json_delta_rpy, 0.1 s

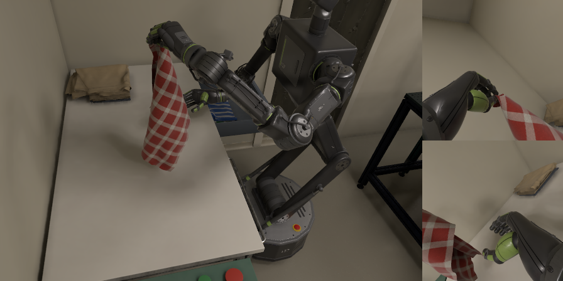R 501 -21 992, 75 64 -17, 65 -76 -1, 48, tips 15 15 124, 21 78 126, 4 78 126, -13 78 122, -27 80 109. L 619 119 1337, 49 -70 -53, -18 51 -84, 0, tips 15 -47 122, 23 -57 125, 4 -51 123, -13 -51 122, -28 -53 109. Base. Camera 737 1010 1759, -24 -71 -66, -96 26 6

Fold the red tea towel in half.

{"right": {"position": {"x": 6.4, "y": 9.1, "z": -4.4}}, "left": {"position": {"x": 0.3, "y": 0.5, "z": -0.2}}}
